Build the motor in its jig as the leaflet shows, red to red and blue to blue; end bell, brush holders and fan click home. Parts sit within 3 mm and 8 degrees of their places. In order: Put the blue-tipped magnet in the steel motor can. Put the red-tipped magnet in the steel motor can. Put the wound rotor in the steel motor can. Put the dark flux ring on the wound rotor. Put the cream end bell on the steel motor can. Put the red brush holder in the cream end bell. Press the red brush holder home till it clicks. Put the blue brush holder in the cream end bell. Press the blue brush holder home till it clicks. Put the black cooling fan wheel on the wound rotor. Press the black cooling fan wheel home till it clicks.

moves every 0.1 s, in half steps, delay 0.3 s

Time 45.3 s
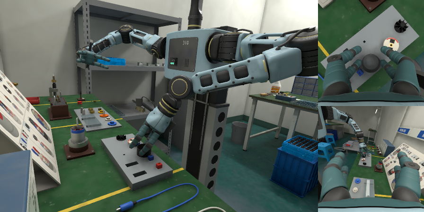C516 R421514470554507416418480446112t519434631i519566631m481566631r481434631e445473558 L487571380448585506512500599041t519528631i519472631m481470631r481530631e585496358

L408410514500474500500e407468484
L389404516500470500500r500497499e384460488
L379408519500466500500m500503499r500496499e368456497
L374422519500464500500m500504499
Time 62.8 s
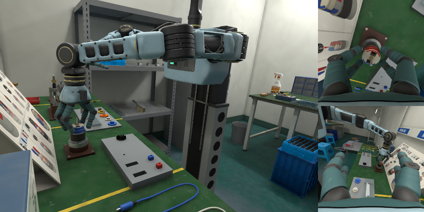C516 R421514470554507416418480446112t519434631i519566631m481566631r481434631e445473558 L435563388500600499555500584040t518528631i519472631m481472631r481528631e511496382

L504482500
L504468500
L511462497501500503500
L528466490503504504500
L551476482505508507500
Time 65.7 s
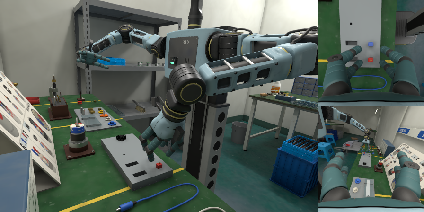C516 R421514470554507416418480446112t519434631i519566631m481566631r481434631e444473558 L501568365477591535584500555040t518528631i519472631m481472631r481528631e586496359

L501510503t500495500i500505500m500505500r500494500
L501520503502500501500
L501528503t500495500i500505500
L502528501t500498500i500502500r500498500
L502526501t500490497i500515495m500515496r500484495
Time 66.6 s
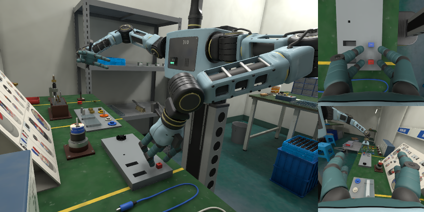C516 R421514470554507416418480446112t519434631i519566631m481566631r481434631e444473558 L501574365477591535584500555018t518517630i519484629m481484629r481515629e584498358

L502500501m500493503r500508502
Lm500496501r500504501
hold
Lt500496500i500505500m500505500r500495500
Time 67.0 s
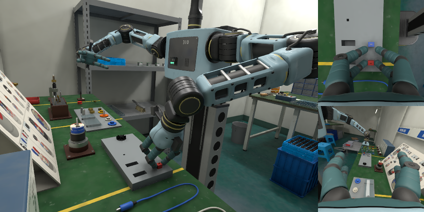C516 R421514470554507416418480446112t519434631i519566631m481566631r481434631e444473558 L501575365477591535584500555022t518520631i519481631m481481631r481519631e584498358

Lm500505500
Lt500496500i500506500m500505500r500495500
Lt500496500i500505500m500505500r500495500
Lt500496500i500505500m500505500r500495500
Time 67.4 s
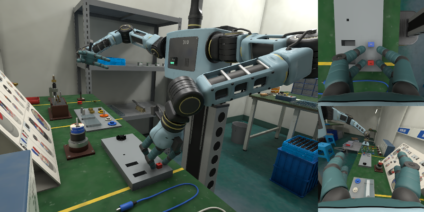C516 R421514470554507416418480446112t519434631i519566631m481566631r481434631e444473558 L501575365477591535584500555018t518517631i519483631m481483631r481518631e584498358

Lt500496500i500505500m500505500r500495500
Lt500496501i500505500m500500499r500500499
Lt500496500i500505500m500500499r500500499
Lt500495500i500505500
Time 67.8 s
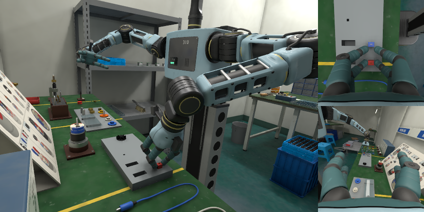C516 R421514470554507416418480446112t519434631i519566631m481566631r481434631e444473558 L501574365477591535584500555007t518512631i519489631m481486632r481514632e584498358

Lt500494500i500505500
Li500503500
Lt500498499i500504498m500504499r500496499
Lt500499498i500505497m500505499r500495499
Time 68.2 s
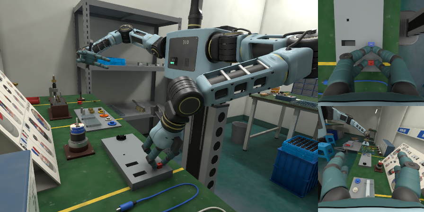C516 R421514470554507416418480446112t519434631i519566631m481566631r481434631e444473558 L501575365477591535584500555000t518507632i519494632m481486631r481515631e584498358

Lt500497498i500508497m500507498r500493498
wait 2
L502492501
L502482501
L499464502i500505497
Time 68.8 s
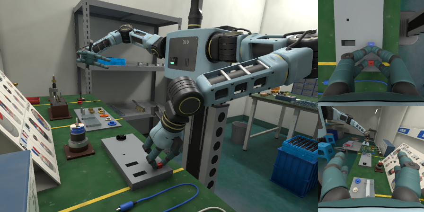C516 R421514470554507416418480446112t519434631i519566631m481566631r481434631e444473558 L501575365477591535584500555000t518507631i519495632m481486631r481514631e584498358

L496444503
L482420508
L464404517
L436392527t500497498e451478485
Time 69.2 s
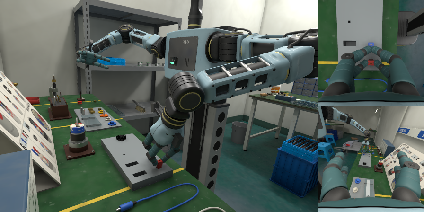C516 R421514470554507416418480446112t519434631i519566631m481566631r481434631e444473558 L500570365477591535584500555000t518507631i519495631m481486631r481514631e585497358

L414392538e426476481
L394402545i500505498e402476484
L385418549e388474490
L380440551t500498499
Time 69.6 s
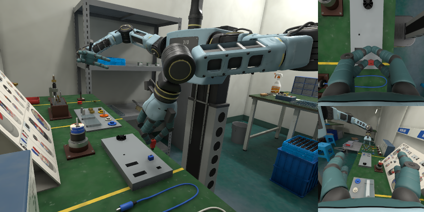C516 R421514470554507416418480446112t519434631i519566631m481566631r481434631e444473558 L489551370477591535584500555000t518507631i519495631m481486631r481514631e580494357

L379458553
L379478553i500504498
L378490555501500503500
L379498553
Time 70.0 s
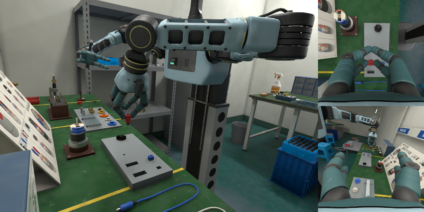C516 R421514470554507416418480446112t519434631i519566631m481566631r481434631e445473558 L471542377478591535584499554000t518508631i519495631m481486631r481514631e560490356

L379500553501500503500
L385500549
L391500546501500503500
L412502537
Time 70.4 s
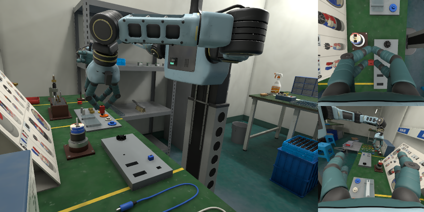C516 R421514470553507416418480446112t519434631i519566631m481566631r481434631e445473558 L450540385478591536584499554000t518508630i519495631m481486631r481514631e539490361

L435506529
L462516516
L483528507
L495544502
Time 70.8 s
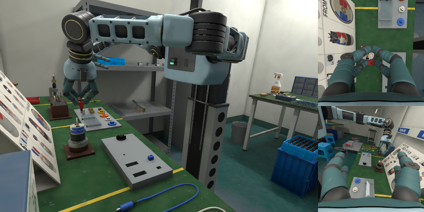C516 R421514470554507416418480446112t519434631i519566631m481566631r481434631e445473558 L434540392478590537584499554000t518508630i519495631m481486631r481514631e523491370

L500552500t500498499
L503548499
L503536499
L504520500
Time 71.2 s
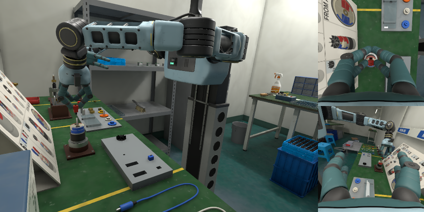C516 R421514470554507416418480446112t519434631i519566631m481566631r481434631e445473558 L431548393477590537584499554000t518508630i519495631m481486631r481514631e521494372

Li500503498
hold
hold
hold
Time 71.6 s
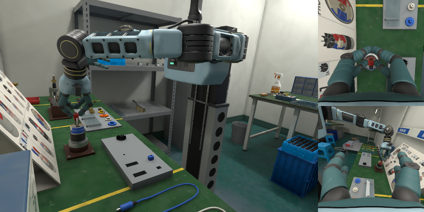C516 R421514470554507416418480446112t519434631i519566631m481566631r481434631e445473558 L431551393477590536584500554000t518508630i519495631m481486631r481514631e521496372

hold
L505498498
hold
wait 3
L503500499
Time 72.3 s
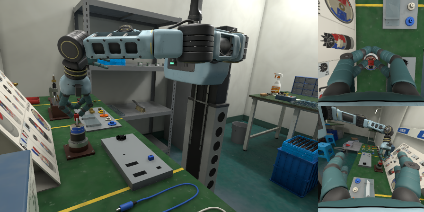C516 R421514470554507416418480446112t519434631i519566631m481566631r481434631e445473558 L432551393477590536584500554000t518508630i519495630m481486631r481514631e521496372

L503502499
L503504499
L504506500e496496503
L504506500
L504506500
L503506499
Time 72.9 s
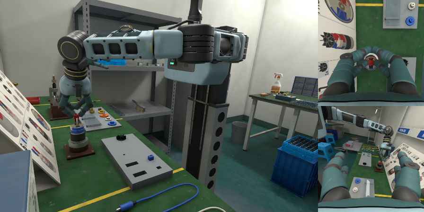C516 R421514470554507416418480446112t519434631i519566631m481566631r481434631e445473558 L432552393477590536584499554000t518508630i519495630m481486631r481514631e521496372

L502506501
hold
hold
hold
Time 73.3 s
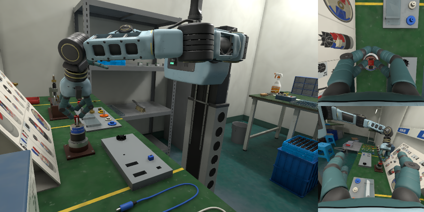C516 R421514470554507416418480446112t519434631i519566631m481566631r481434631e445473558 L432553393477590536584500554000t518508630i519495630m481487631r481514631e521496372

L504500497
L504498497
L503494499
L504490500
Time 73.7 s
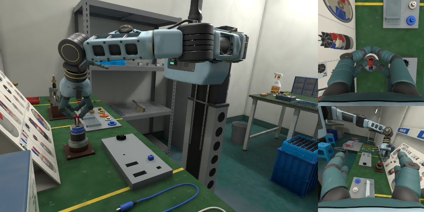C516 R421514470554507416418480446112t519434631i519566631m481566631r481434631e445473558 L432553393477590536584500554000t518508630i519495630m481487631r481514631e521496372

L504486502
L504480500
L503482499
L503484499
